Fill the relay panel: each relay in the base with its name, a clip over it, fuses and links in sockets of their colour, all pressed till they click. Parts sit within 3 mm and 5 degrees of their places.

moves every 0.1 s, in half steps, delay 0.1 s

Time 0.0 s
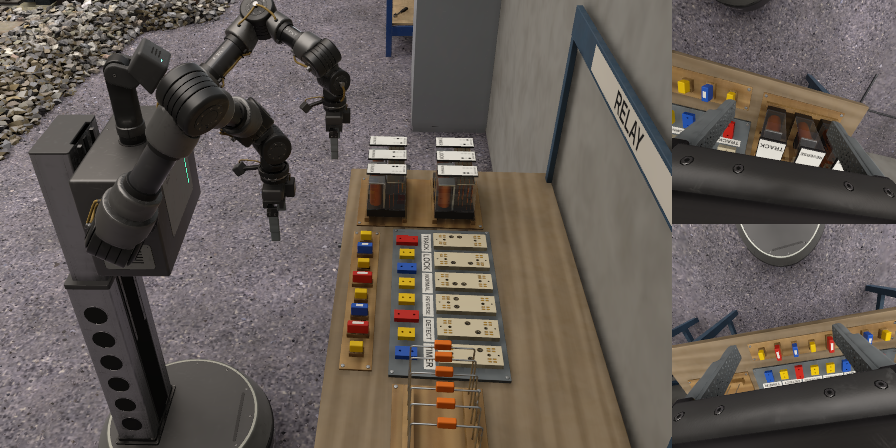C537 R464736573500600500505500600110e437630525 L499750685500600500506500600110e449661717

hold
R500496500 L500496500
R500488500e500490500 L500488500e500490500
R500478500e500478500 L500478500e500478500
R500466500e502464500 L500466500e500464500
R498456500e500456500 L498456500e500456500
R498446500e497450497 L498446500e498450500
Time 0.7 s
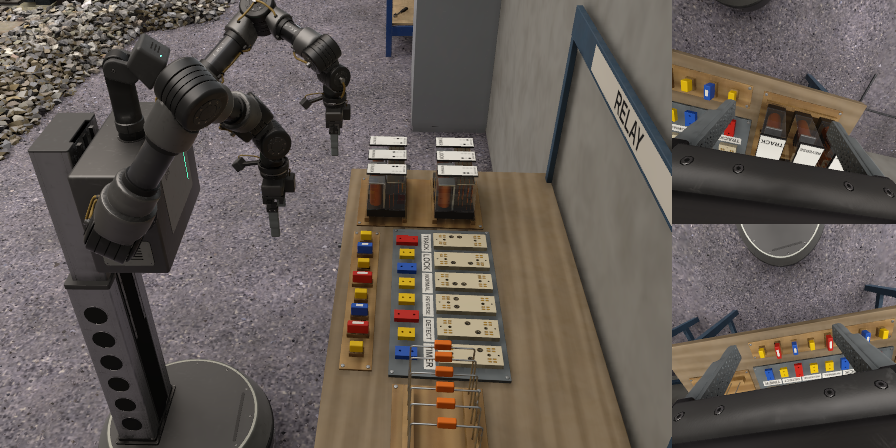C537 R464732573500600500505500600110e436626525 L499746685500600500506500600110e449657717

R500442500e493448496 L498440500e496448499
R500446500e496452499 L500446500e498450500
R500452500e500454500 L500452498e500454498
R500456500e500454500 L500456500e502454498
R500458500e502456500 L500458500e500456500
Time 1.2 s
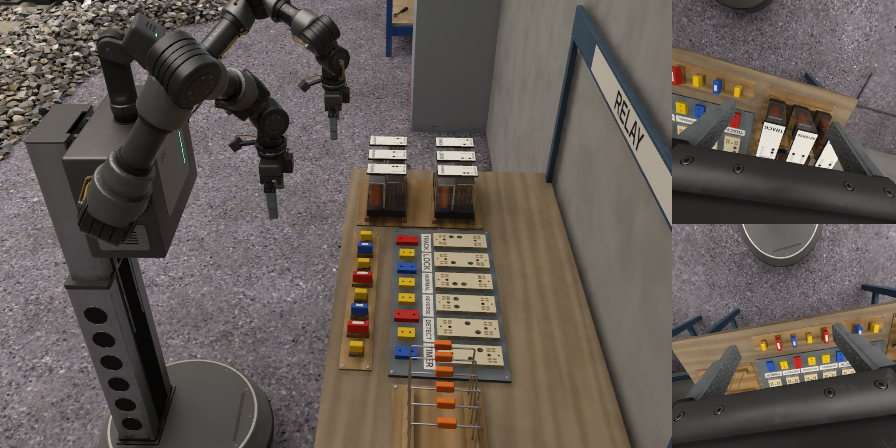C537 R464720573500600500505500600110e435614524 L499734685500600500506500600110e448645717

R500456500e500456500 L500456500e500456500
R498456500e500456500 L498458500e500458500
R498454500e500456500 L500454500e500456500
R498456498e502456500 L500456500e500456500
R500456500e502456500 L500454500e500454500
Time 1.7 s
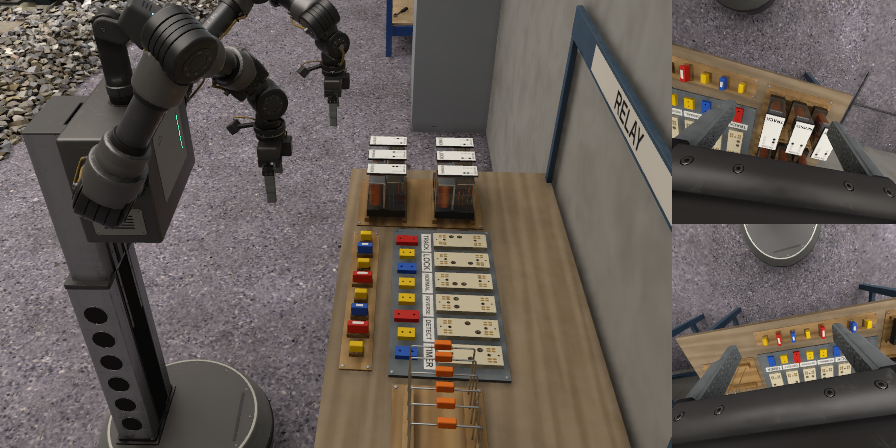C537 R464709573500600500505500600110e435603524 L499723685500600500506500600110e448634717

R500456500e500454500 L500454500e500454500
R500454500e500454500 L500454500e500454500
R500456500e500454500 L500456500e502456500
R500456500e500454500 L498456498e500456500
R500456500e500456500 L498456498e500456500
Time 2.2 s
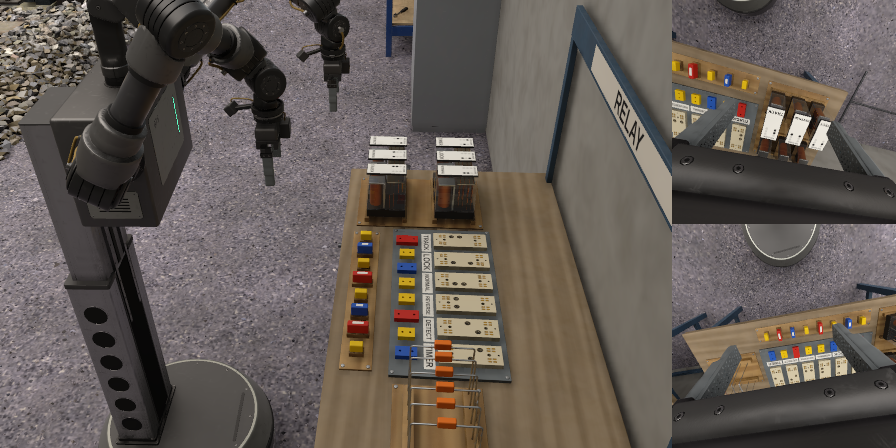C537 R464698573500600500505500600110e436592524 L499712685500600500506500600110e448622717

R500458500e502456500 L500458500e500456500
R500456500e502456500 L500456500e500456500
R500458500e502456500 L500458500e502456500
R500464500e506458501 L500464500e504460501
R498478498e507470504 L500476500e504472501
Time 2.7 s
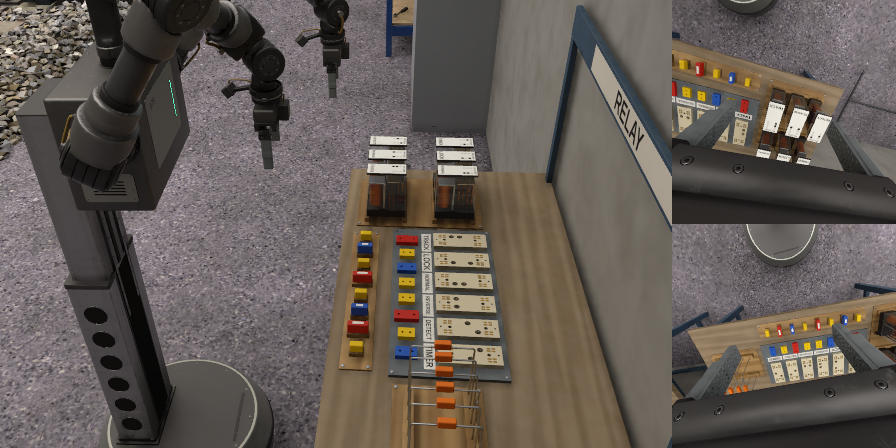C537 R464686573500600500505500600110e436581524 L499700685500600500506500600110e448612717

R498490498
hold
R502498500
hold
hold
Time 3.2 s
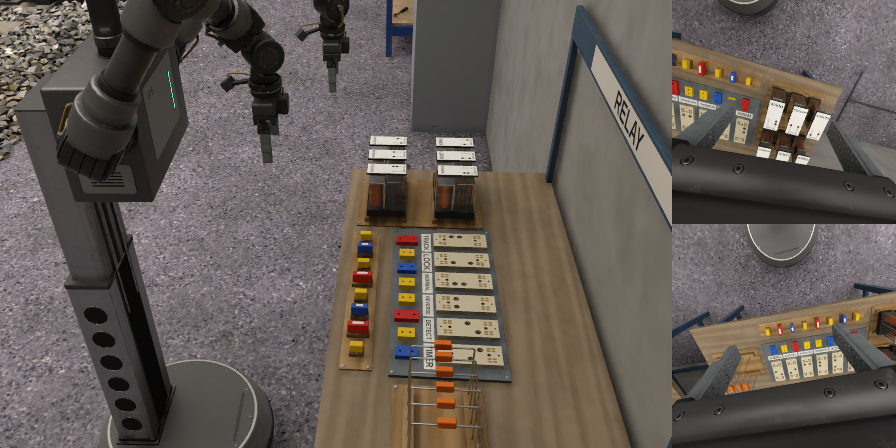C537 R464683573500600500505500600110e437577525 L499697685500600500506500600110e449608717

hold
B503500497
B511500487
B525499472
R507502495 L507502495 B539498455
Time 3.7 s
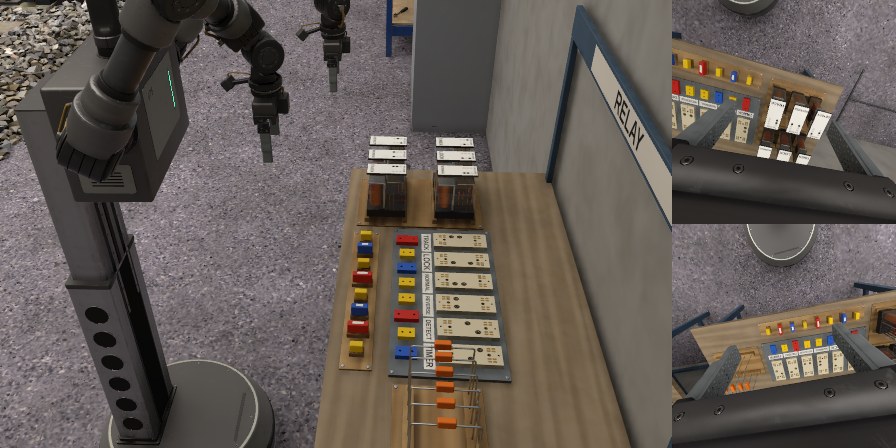C537 R464683572501600500507500600110e437577524 L500697684500600500507500600110e452608716

B550498444
L517504489 B559497436
L510502492 B564496430
R499500496 B564496427
B561496431
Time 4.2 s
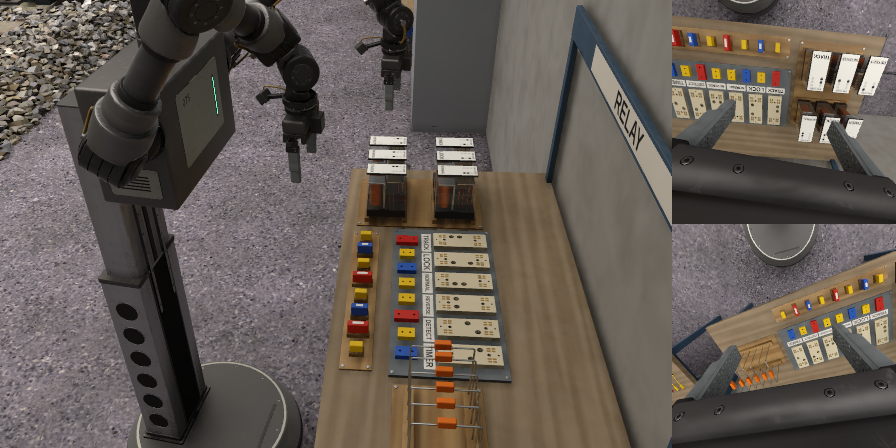C537 R485683549500600500527500596110e447577508 L543697651500600500527500596110e500608693

B555497438
B545497449
B533498464
R494496507 L492496507 B519499480
L489494512
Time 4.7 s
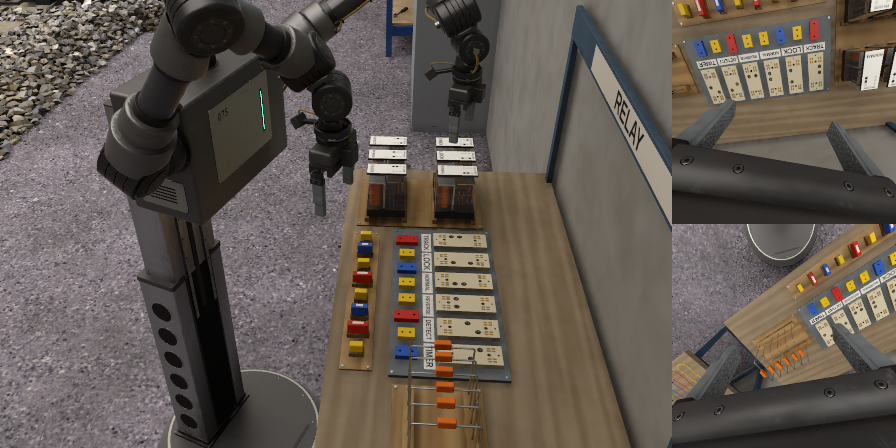C537 R499684521500600500546500589110e453577489 L577698608499600501546500589110e544608659

R491494514
L491496512
hold
hold
hold
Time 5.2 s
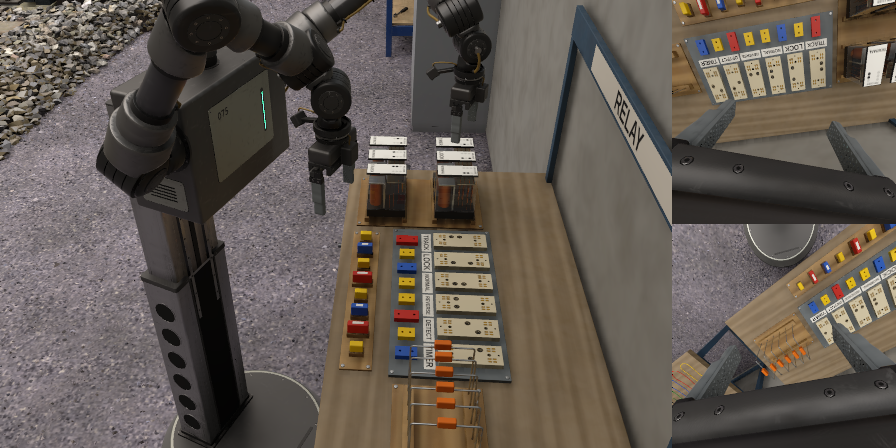C537 R498683522500600499547500588110e454577489 L576697609500600500547500588110e545608658

hold
hold
hold
hold
hold
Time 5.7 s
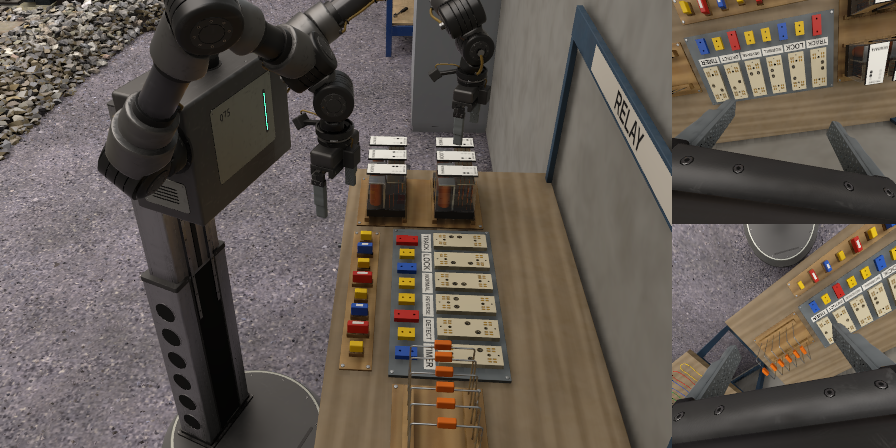C537 R499683521500600500547500588110e454577489 L577697608500600500547500588110e546608658

R499512487502514500460e505512477 L503500497500500500461
R493522478502530498460e510524455
R486530470502544498460e510528447
R483532467502552498460e506522454
R484538464503558497460e503522458
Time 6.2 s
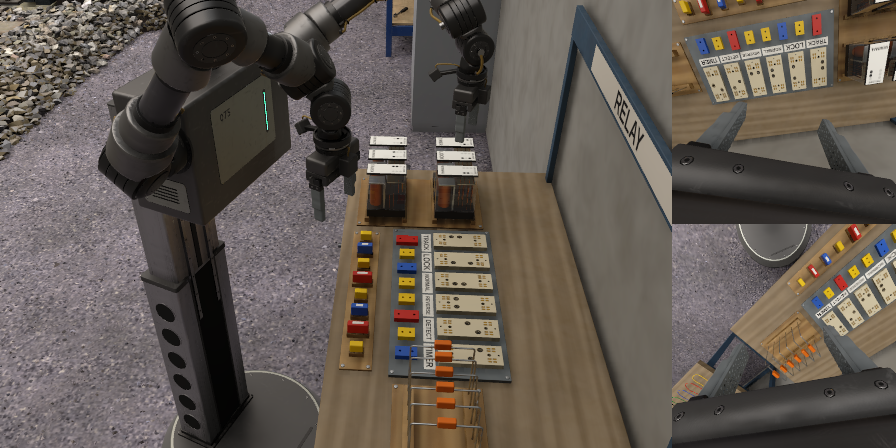C537 R498686518501600501561499579083e455581482 L578697608500600500547500588078e546608658

R482542461503562497460e501522457
R481546457505568497500e503536441
R482548453505572497500e503546431
R481552449505578497500e502552429
R477554446505580497500e500560426 L498500498
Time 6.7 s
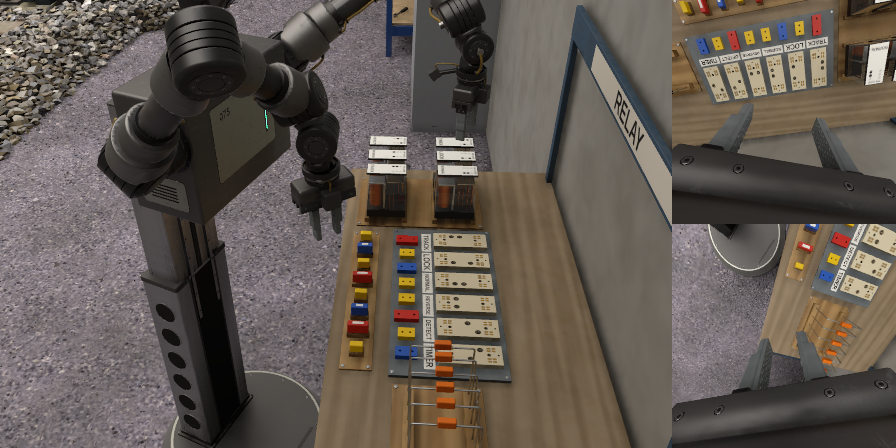C537 R494697508505600503593495536030e456588469 L578697608500600500547500588071e546608658

R475554445505582497500e497566423
R475556445505586497500e493574423
R476558443505588497500e488566434
R476558441505588497500e484572435
R476558441503588497500e483572437
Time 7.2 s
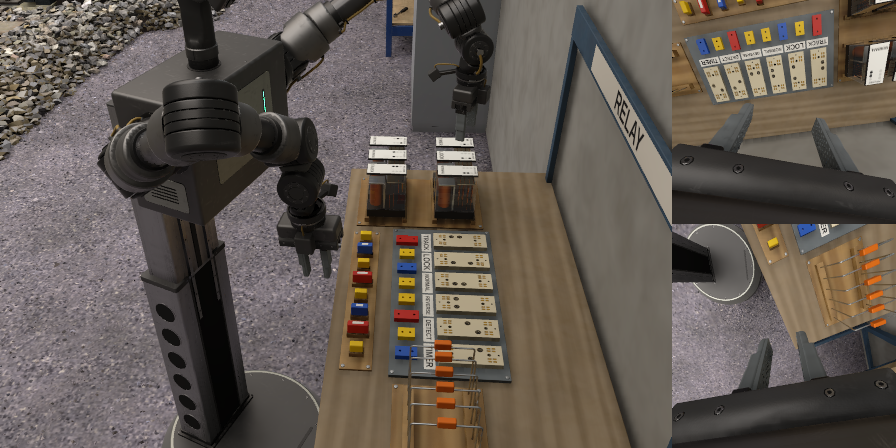C537 R489710495509600503594492467030e455604451 L577697608500600500547500588071e546608658

R476558441503588495500e479582438
R474558441503588495500e475574445
R474558443505588497500e469572448
R475556445505584497500e469572456
R477556446505582497500e463578457
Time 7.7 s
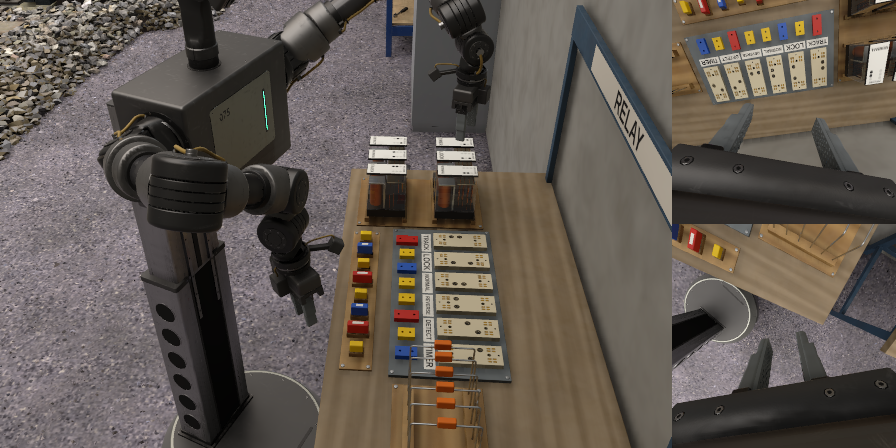C537 R483723482513599499552492415030e450623436 L577697608500600500547500588071e546608658

R479552448503578497500e462572461
R478550450503576497500e464560469
R480546452503572497500
R479544456503566497500e464552478
R480540461503562497500e464552480
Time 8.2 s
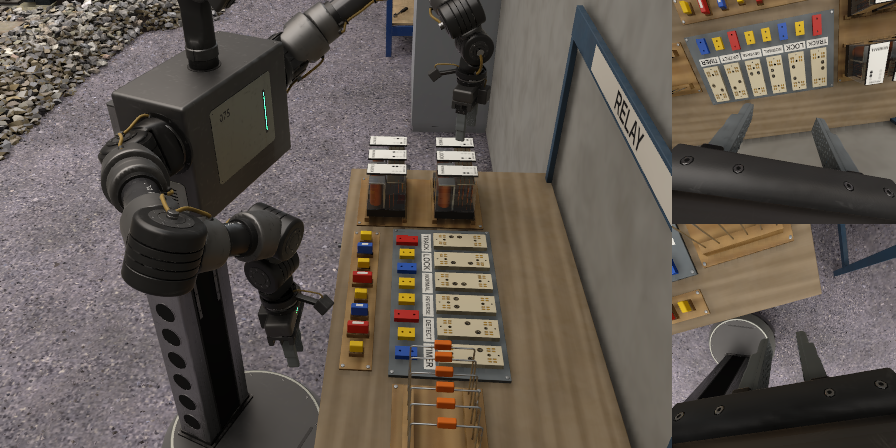C537 R478738467513599494481496402030e441639427 L577697608500600500547500588071e546608658

R481536465503556497500
R487532466502548498500
R488526473502540498500
R493516484500524498500
hold
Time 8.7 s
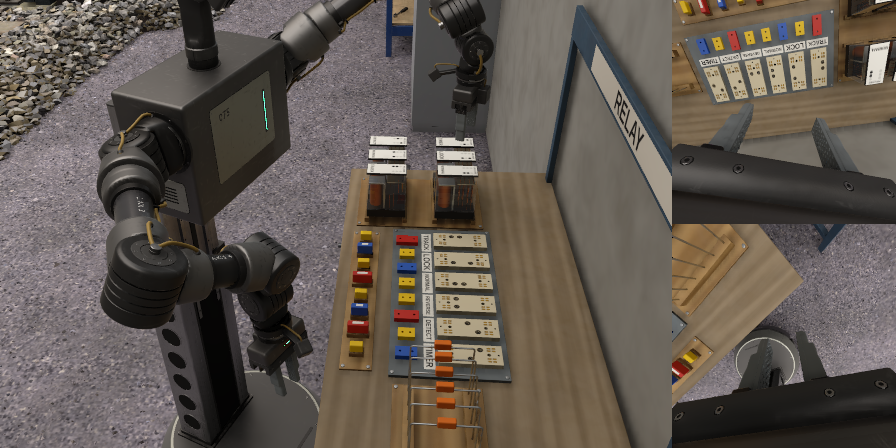C537 R474746459512599491442499418030e433648424 L577697608500600500547500588071e546608658

hold
hold
hold
hold
L502498502
L504496509500502498500
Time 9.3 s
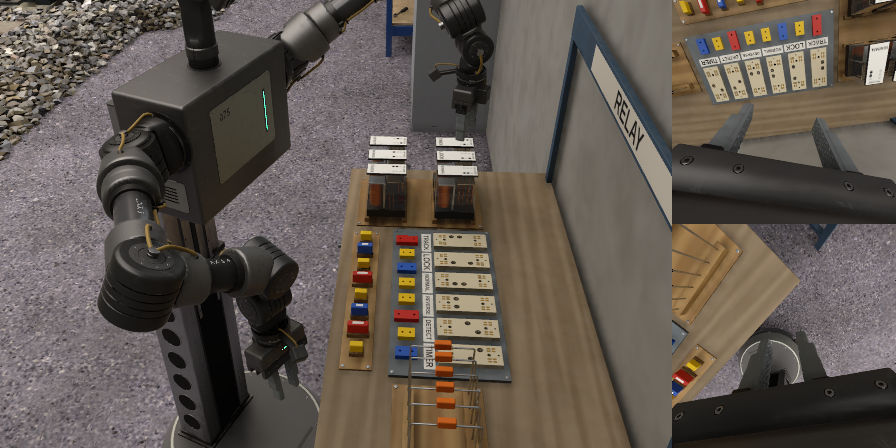C537 R474747458512599490436500423030e433649423 L577697608500600500547500588071e546608658

L510492519501504496500
L516488530501506494500
L519484541501506494500e483488523
L523482552502508492500e477484530
L527478563502510490500e472484535
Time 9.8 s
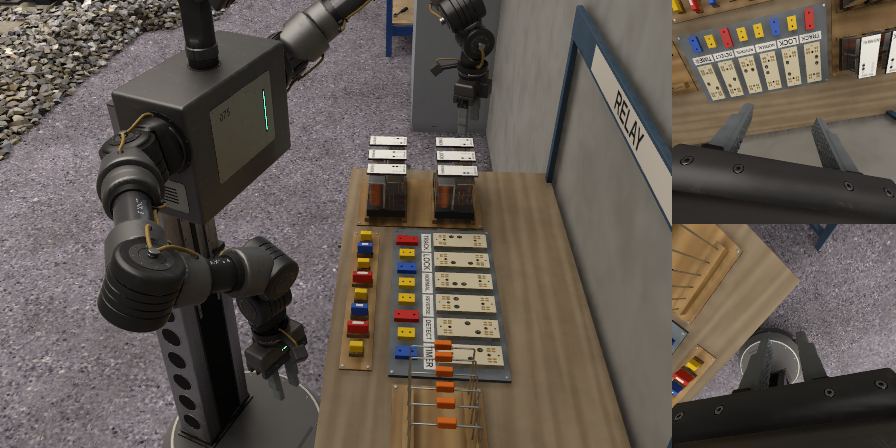C537 R474747458512599490437500423030e433649423 L580695613503600501550498587071e544607661

L529474574505512489500e470486542
L528472584505514489500e465486547
L526472594505516489500e462488553
L522476603505518489500e456492558
L518478611507520489500e454496561
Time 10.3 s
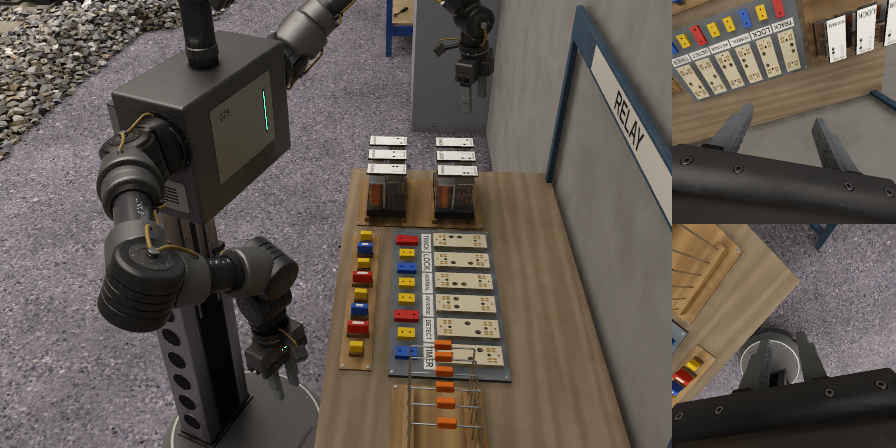C537 R474747458512599490437500423030e433649423 L586689629511599502557492581071e535603672

L513482616507520489500e451502563
L508488621508522492500e449508564
L499496623508524493500e448516568
L493506621508528493500e448522568
L486518618507530495500e448530568
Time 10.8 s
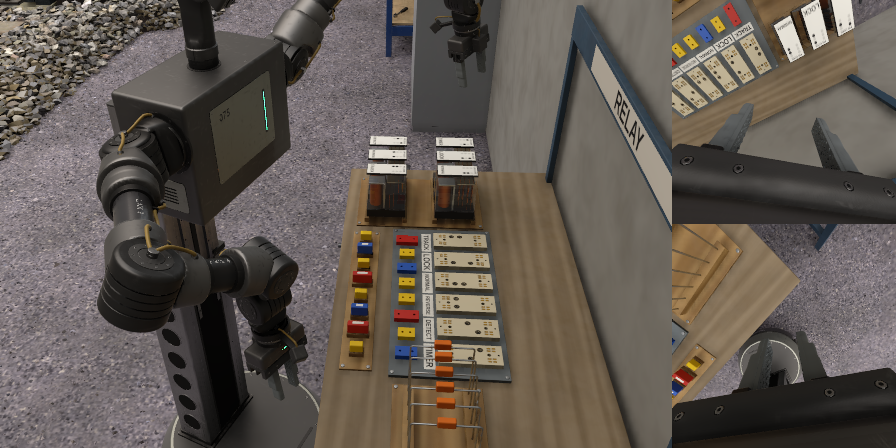C537 R474747458512599490437500423030e433649423 L589685660520598504571482568071e523605688

L481530613509534498500
L476542605508536500500
L473554594508540502500
L470566579505542503500e464562553
L469574565505546503500e471570549
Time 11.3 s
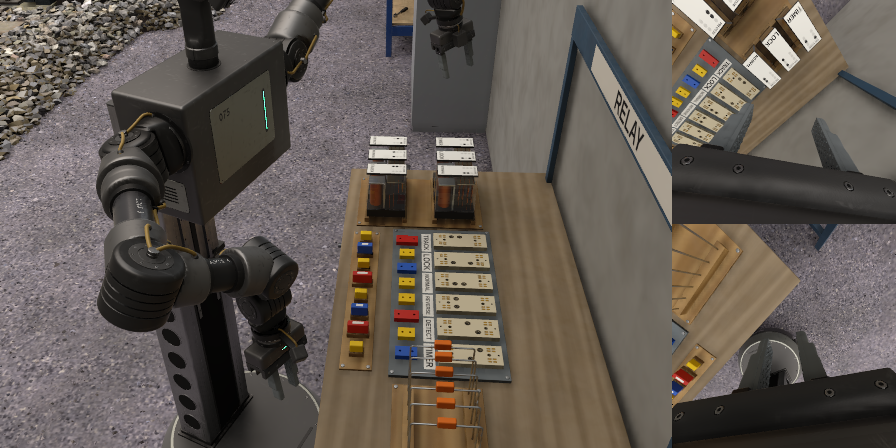C537 R474747458512599490437500423030e433649423 L585692685523597503586478547071e511615704

L471582549505550505500e478576542
L474588533505554505500e486574534
L478590518505558505500e494578527
L483588504505560503500e502574519
L487586493505564503500e508570512
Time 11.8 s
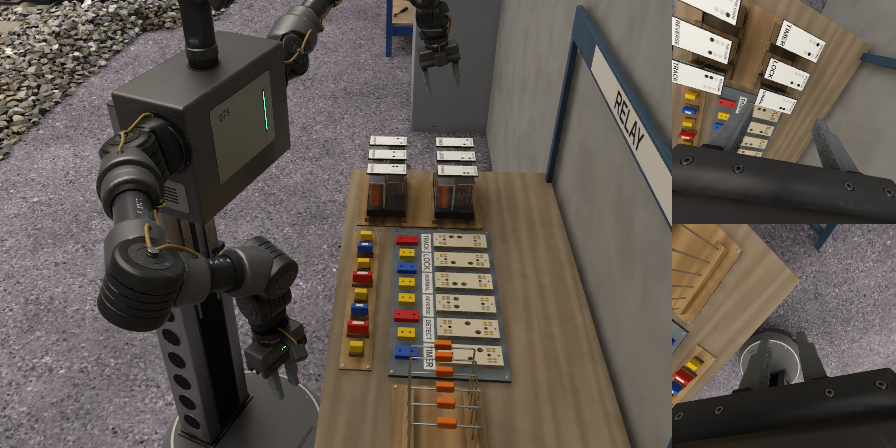C537 R474747458512599490437500423030e433649423 L577713698519598497598481502071e506633714

L491582484505564503500e518566504
L495576474505566503500e523562499
L501570467506566501500e526556495
L504562464506566501500e531550490
L508552463506566499500e534542487
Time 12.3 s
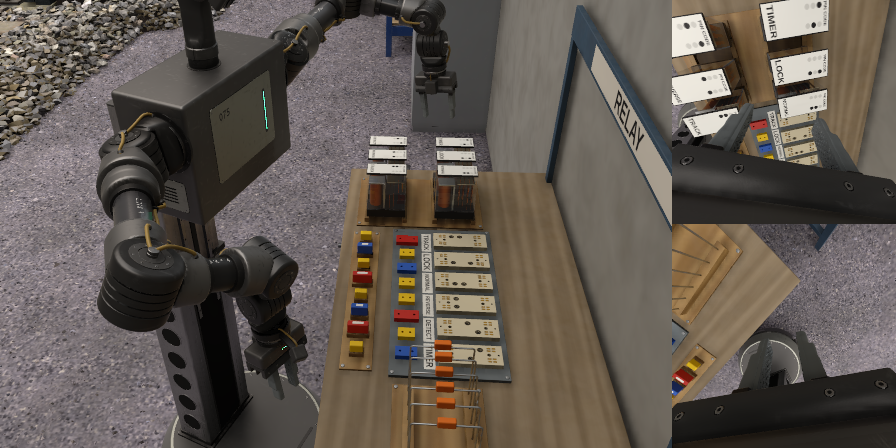C537 R474747458512599490437500423030e433649423 L575733694513599492585484449071e510648715

L510544463509564498500e535532483
L514538464509562498500e533526479
L516530467509558498500e533522481
L517522471509554498500e531518480
L516516475509552498500e528514484
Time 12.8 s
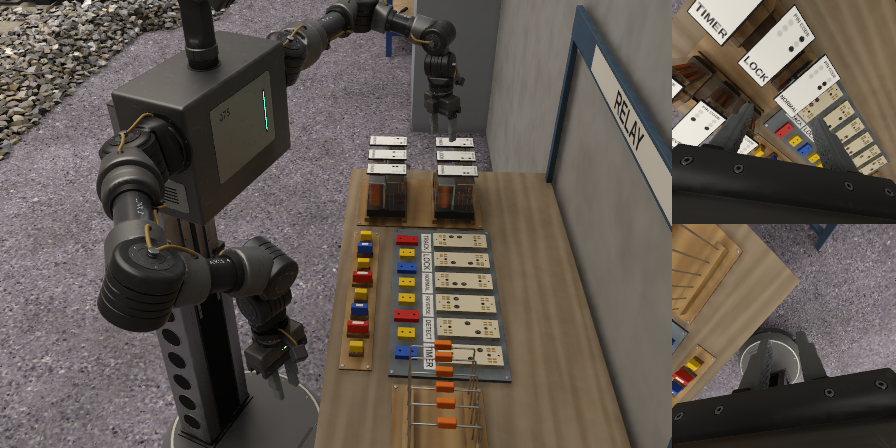C537 R474747458512599490437500423030e433649423 L578743686510599492551488415071e518657711

L517512479509548496500e524510483
L517508481509542496500e524508485
L516504485509538498500
L515502487509532498500
L512500490507526497500
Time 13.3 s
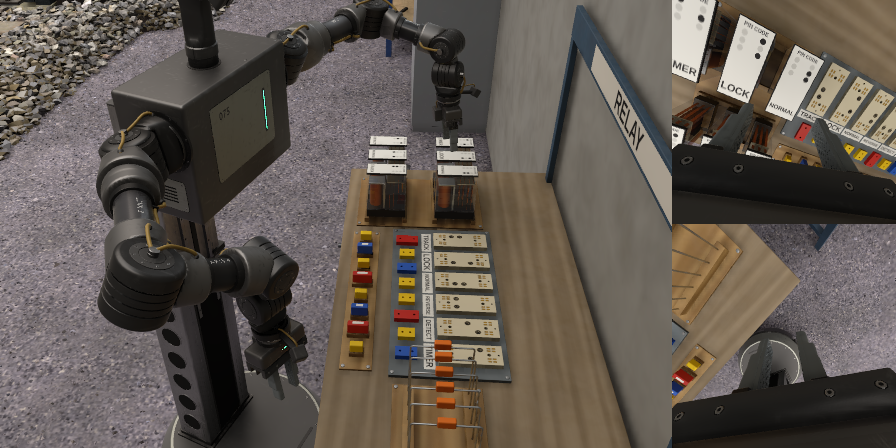C537 R474747458512599490437500423030e433649423 L583747680509599496509495400071e524659706

L512500492504520499500
L507498495504516499500
L505498497504510499500
hold
L500500500500502500500
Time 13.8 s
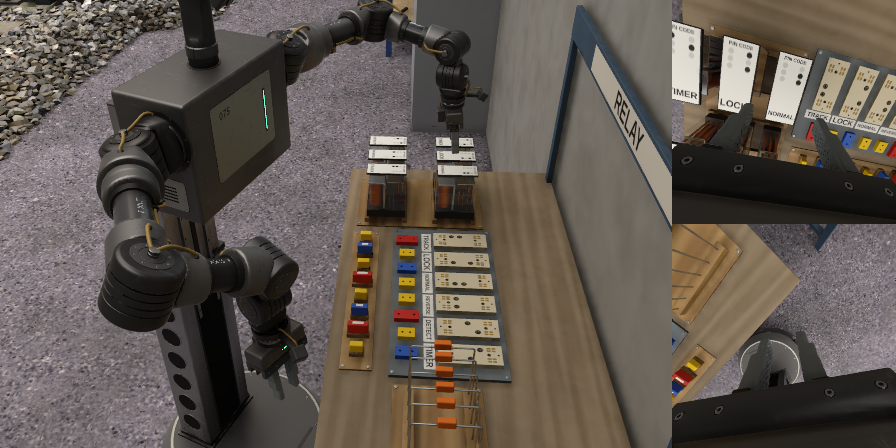C537 R474747458512599490437500423030e433649423 L585747678510599499492500400071e527661704

hold
hold
L502504500
L511520496
L520540492
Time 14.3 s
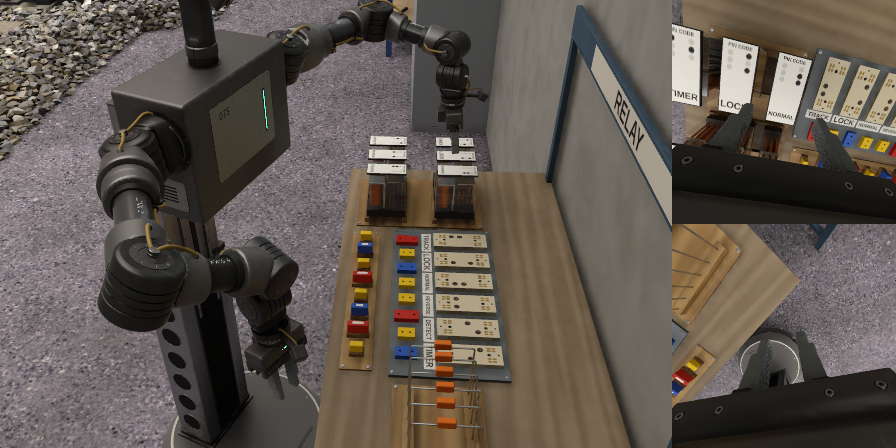C537 R474747458512599490437500423030e433649423 L585747678510599499491500400071e527661704

L522572493
L518594494
L507604497
L502598500
L500578502
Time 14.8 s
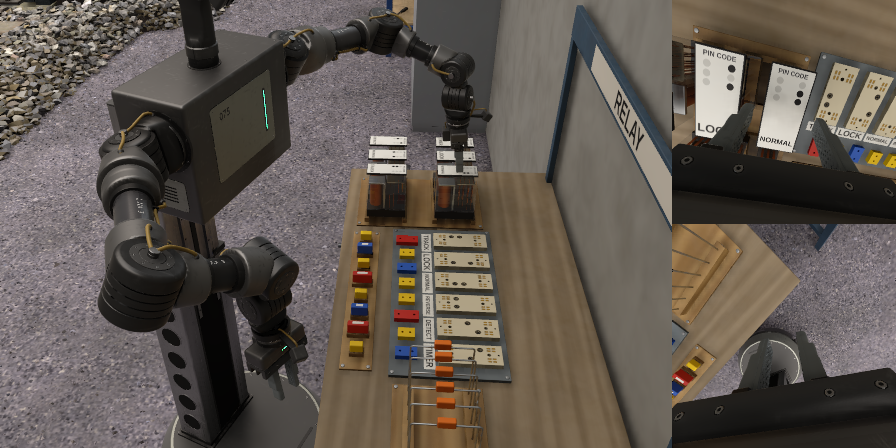C537 R474747458512599490437500423030e433649423 L589765677509600499491500400071e533668699

L498554500
L498528498
L500510500
L500500500500500500500
hold
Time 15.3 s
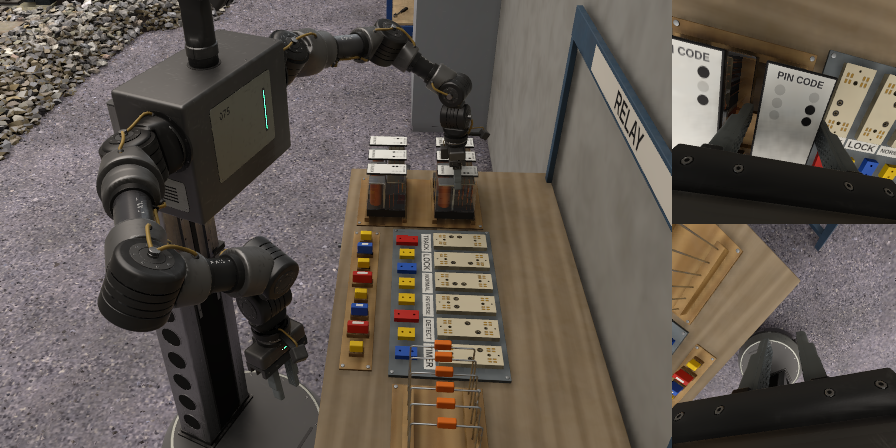C537 R474747458512599490437500423030e433649423 L589777677510600499491500400071e534674695

hold
L500500500
L500500500500500500474
hold
hold
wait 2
